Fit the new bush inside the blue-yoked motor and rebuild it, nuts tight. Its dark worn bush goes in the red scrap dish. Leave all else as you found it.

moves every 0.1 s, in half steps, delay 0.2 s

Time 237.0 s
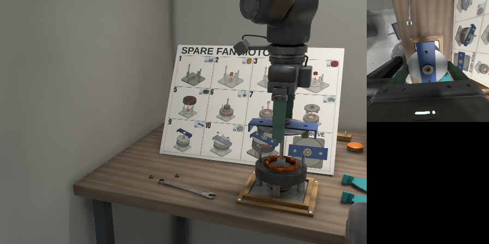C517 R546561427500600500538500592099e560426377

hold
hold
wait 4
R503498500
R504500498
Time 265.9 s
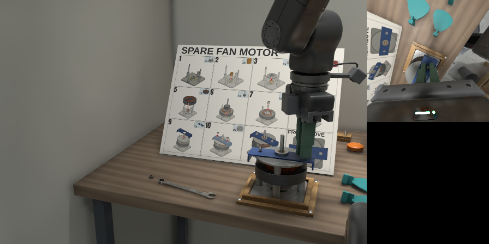C517 R555573423500600500502500400009e559430385

R500498500500586500510
R500498500500550500509
R501498498500518500500
hold
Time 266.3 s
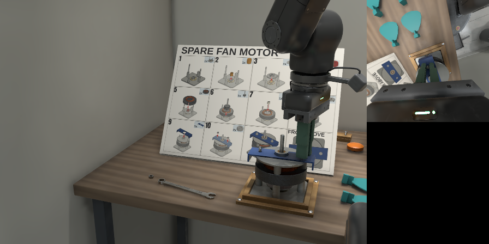C517 R555573423500600500433500425009e559430385

hold
hold
R501500498500492500500
R501500498500462500500
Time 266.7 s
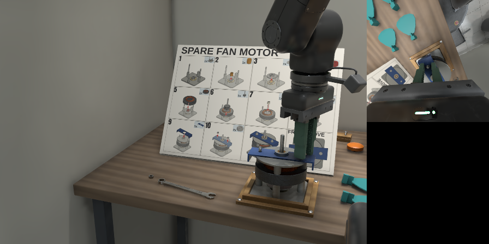C517 R555572423500600500428500431018e559429385

R501500498500430500500
R501498498500408500500
R501498498500396500500
R503500500500390500500
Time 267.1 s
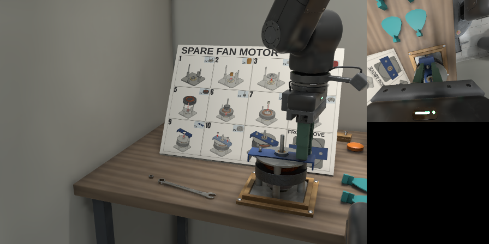C517 R555573423500600500449500414018e559430385

R503500500500390500500
R500500500500390500500
R501498498500390500500
R501498498500390500500
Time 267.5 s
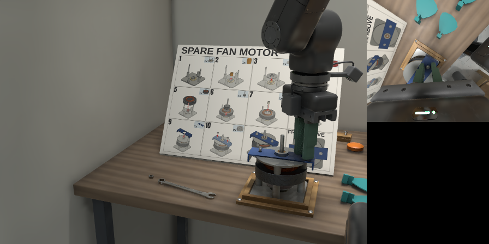C517 R556573423500600500527500404018e559430385

R501500498500390500500
R501500498500390500500
R501500498500390500500
R503498500500390500500
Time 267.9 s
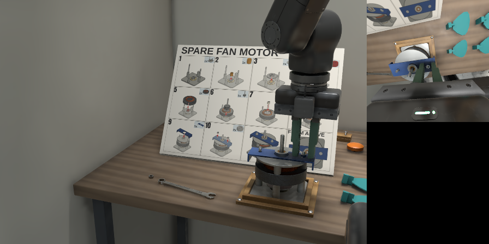C517 R555573423501600500594499465018e559430385

R503498500500390500500
R501500498500390500500
R501500498500390500500
R500500500500390500500
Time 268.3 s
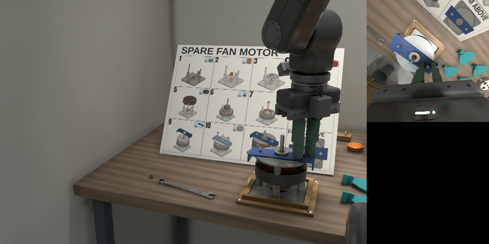C517 R556572423500600500593500536018e559429385

R500498500500390500500
R501498498500388500500
R501498498500388500500
R501500498500390500500
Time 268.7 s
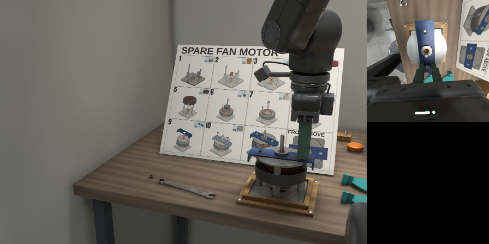C517 R555573423500600500536500593018e559430385

R501500498502390501500
R501500498502390501500
R501498498500392500500
R501498498500400500500
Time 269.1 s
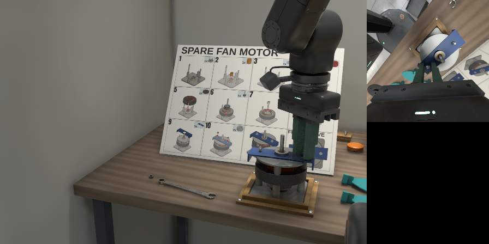C517 R555573423500600500445500584018e559429385

R503500500502416501500
R503500500502450501500
R501500498500482500500
hold
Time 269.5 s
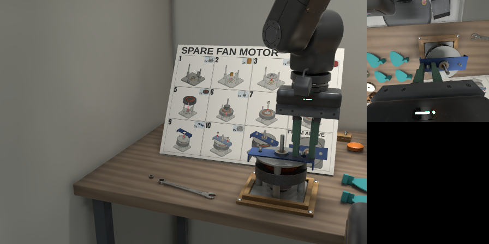C517 R555572423499600500406499535018e559429385

R500498500500500500482
hold
hold
R501500498
hold
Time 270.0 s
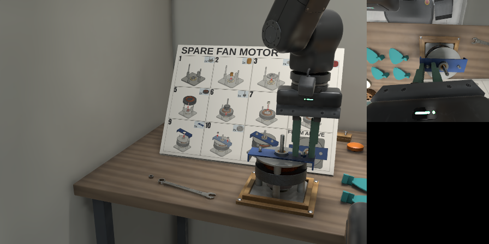C517 R555572423499600500404499527018e559429385

hold
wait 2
R501500498500536500500
R501500498500574500500
R501500498500596500500
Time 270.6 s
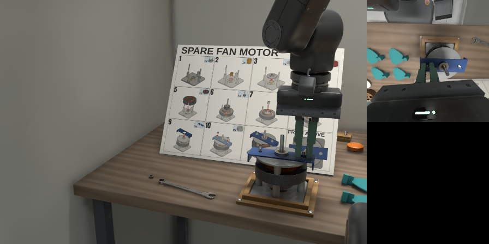C517 R555572423499600500404499527009e559429385

R501500498500604500500
R501500498500608500500
R501500498500610500500
R500500500500612500500
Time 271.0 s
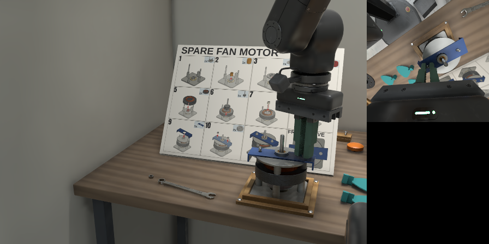C517 R555572423500600500433499575009e559429385

R500500500500610500500
R500500500500610500500
R500500500500610500500
R500500500500610500500
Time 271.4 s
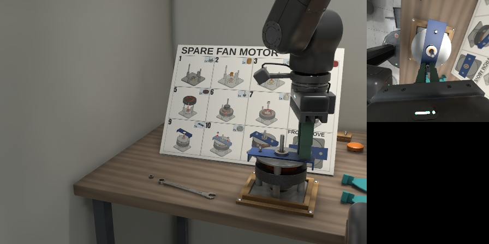C517 R555572423500600501520499598009e559429385

R500500500500610500500
R500500500500610500500
R500500500499610502500
R502500501499612502500
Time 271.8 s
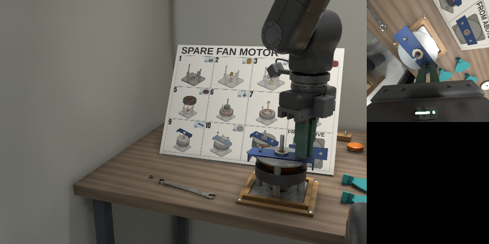C517 R555573423501600500580499559009e558430385

R502500501500612500500
R502500501500610500500
R501500498500610500500
R501500498500610500500
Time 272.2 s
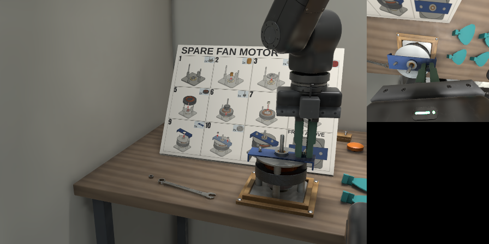C517 R555573423500600499595499470009e559430385

R503500500500610500500
R503500500500610500500
R503500500500610500500
R501500498500610500500
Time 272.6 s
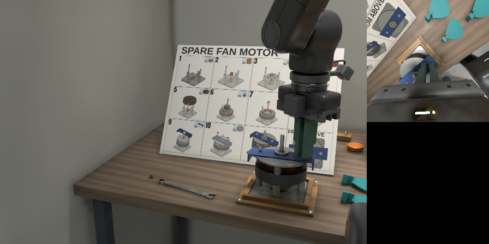C517 R555573423500600499542500409009e559430385

R501500498500608500500
R501500498500600500500
R501500498500586500510
R501500498500550500500
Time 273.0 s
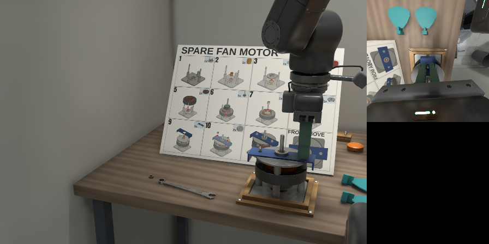C517 R555573423500600500462500408009e559430385

R501500498500518500500
hold
hold
hold
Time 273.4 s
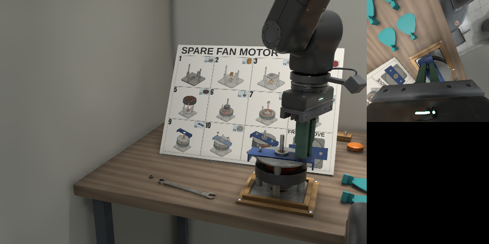C517 R555573423500600500428500431009e559430385

R501498498500492500500
R503498500500462500500
R503500500500430500500
R501500498500408500500
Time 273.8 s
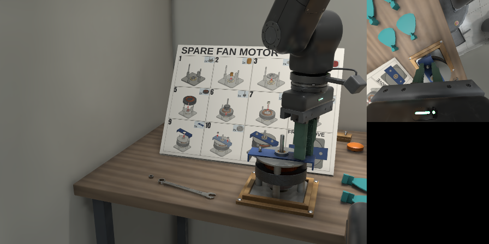C517 R555573423500600500429500429019e559430385

R500500500500396500500
R501498498500390500500
R501498498500390500500
R501500498500390500500
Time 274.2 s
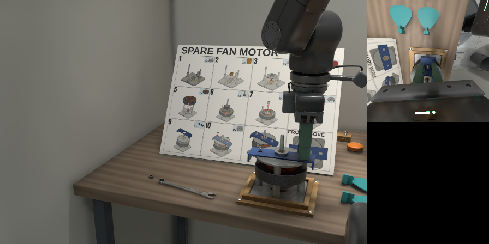C517 R555573423500600500486500401019e559430385

R501500498500390500500
R501500498500390500500
R501498498500390500500
R503498500500390500500
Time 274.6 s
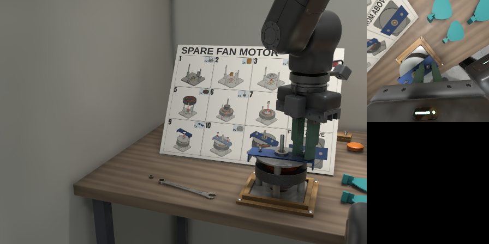C517 R555573423500600500564500423019e558430385

R503500500500390500500
R501500498500390500500
R501500498500390500500
R501498498500390500500
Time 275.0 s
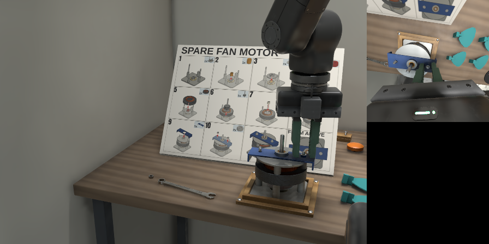C517 R555573423500600500599500485019e559430385

R501498498500390500500
R500500500500390500500
R500500500500390500500
R501500498500388500500
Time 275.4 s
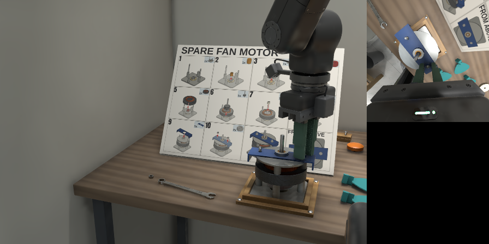C517 R555573423500600500570500571019e559430385

R501498498500388500500
R503498500502390501500
R503500500502390501500
R501500498500390500500
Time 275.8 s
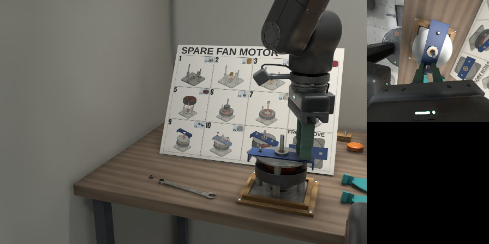C517 R555573423500600500494500600019e559430385

R501500498501392498500
R501498498500400500500
R501498498500416500500
R500500500502450501500
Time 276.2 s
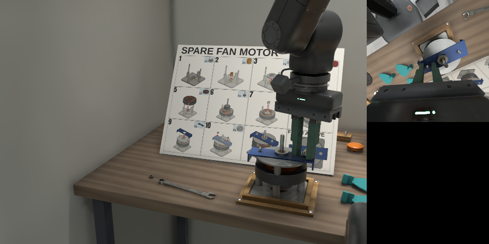C517 R555573423500600500423500563019e559430385

R501500498
R501500498500498500500
R501498498500500500481
hold
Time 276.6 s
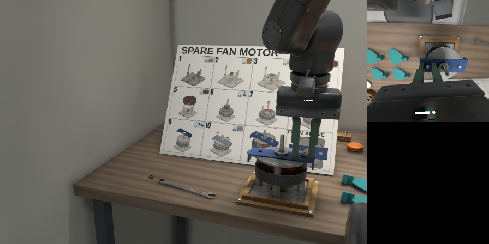C517 R555573423500600500404499528019e559430385

hold
hold
hold
hold
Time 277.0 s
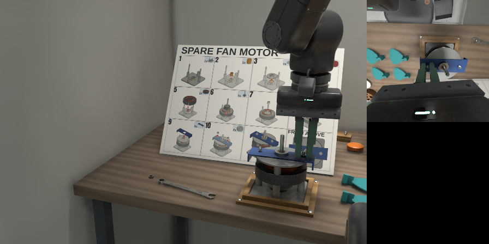C517 R555573423500600500404500528009e559429385

R501500498500542500500
R501500498500584500500
R501500498500602500500
R501500498500608500500
R501500498500610500500
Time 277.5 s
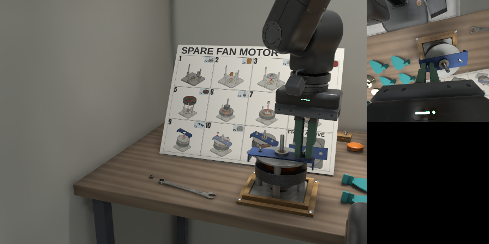C517 R555573423500600501417499556009e559429385

R501500498500610500500
R501500498500610500500
R501500498500610500500
R501500498500610500500
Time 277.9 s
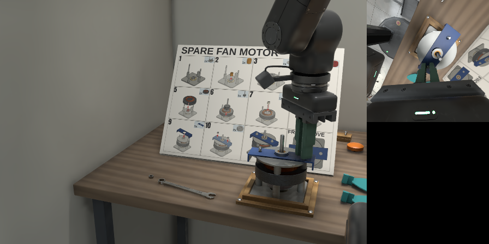C517 R555573423500600501484499599009e559430385

R501500498500610500500
R501500498500610500500
R501500498500610500500
R501500498500610500500
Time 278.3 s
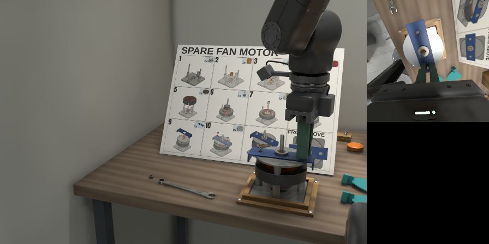C517 R555573423501600500562499578009e558430385

R501500498500612500500
R501500498500612500500
R501500498500610500500
R501500498500610500500
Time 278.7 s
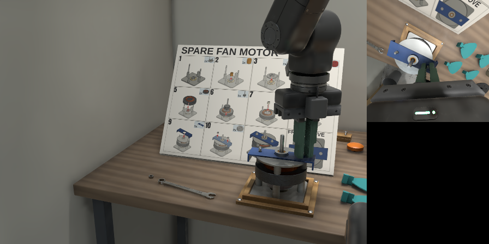C517 R555573423501600500600499506009e558430385

R501500498500610500500
R501500498500610500500
R501500498500610500500
R501500498500610500500
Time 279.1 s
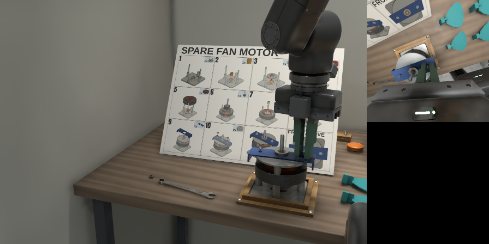C517 R555573423500600499572499430009e558430385

R501500498500610500500
R501500498500606500500
R501500498500596500500
R501500498500560500500
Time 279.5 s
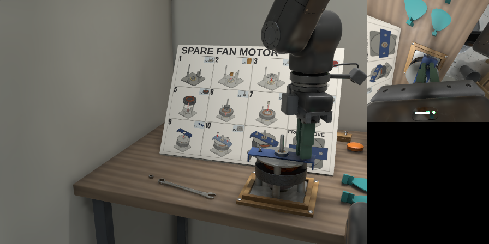C517 R555573423500600499507499400009e559430385

R501500498500522500510
R501500498500506500509
hold
hold
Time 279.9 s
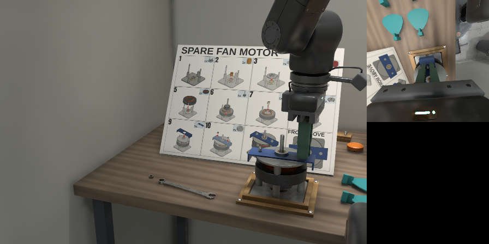C517 R555573423500600500454500411009e559430385

hold
hold
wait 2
R501478498
R500454500500494500500
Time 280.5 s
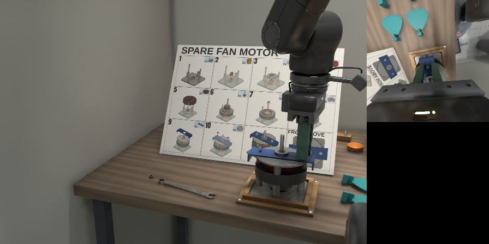C517 R555573423500600500453499412018e559430385

R493440502500466500500
R483440505500438500500
R462460513500420500500
R440486522500412500500
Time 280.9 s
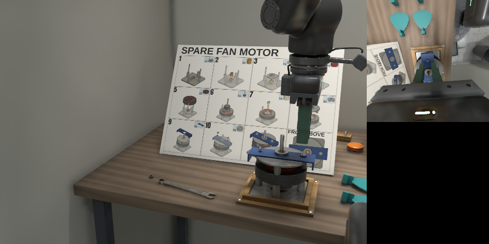C517 R555565423500600499462499407018e563426378

R421514527500412500500
R411530529500412500500
R408538532499412502500
R408538532499414502500
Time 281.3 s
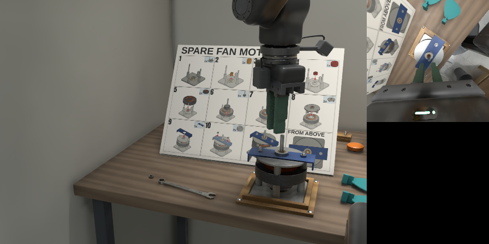C517 R540562428501600500533500405018e559427377

R408536532500414503500
R408536530502412501500
R408536530502412501500
R407536531499414502500
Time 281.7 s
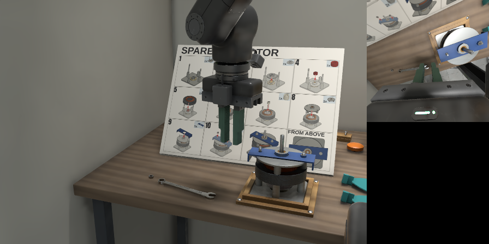C517 R519570435501600499584499446018e544435386

R408536532499414502500
R410536531502412501500
R411536529502412501500
R417534529500416503500
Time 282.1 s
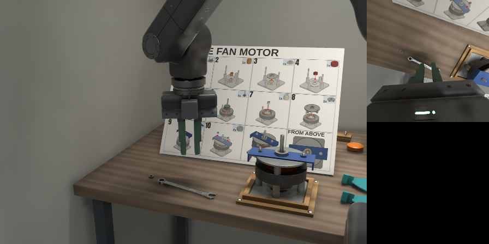C517 R501577441501600499600499501018e530445393

R436530523499430502500
R458526515502444501500
R474528507502458501500
R483530505502468501500
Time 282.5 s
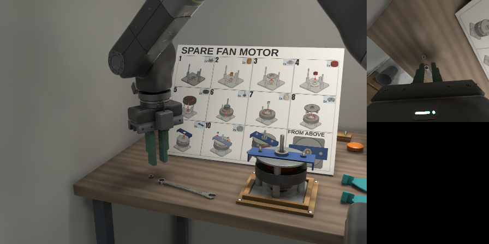C517 R483585447501600500581500558018e518456397

R490520503500482500500
hold
hold
hold
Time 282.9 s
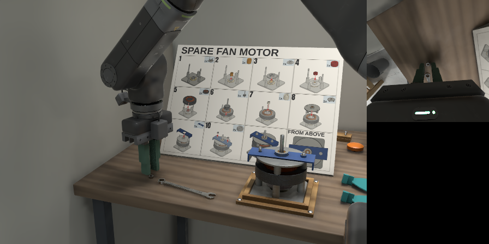C517 R479591448501600500564499577018e514462399

hold
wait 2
R503508500
R504516501
R503516500
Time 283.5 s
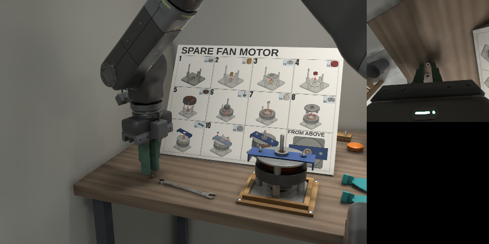C517 R479591448501600500565499576018e514462399

R501512498
hold
hold
R503498500500500500482
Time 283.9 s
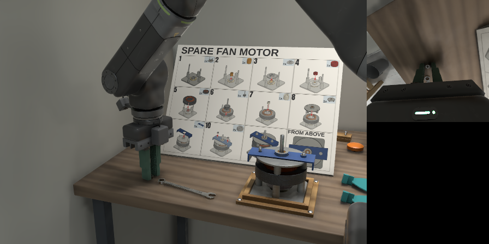C517 R479595449501600500565499576018e513464400

hold
hold
hold
hold
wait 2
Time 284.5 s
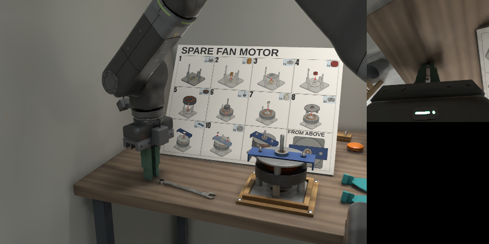C517 R479595449501600500565499576010e513464401

hold
R508480496502482501500
R518464494502464501500
R525462491500458500500
R530470491498454499500
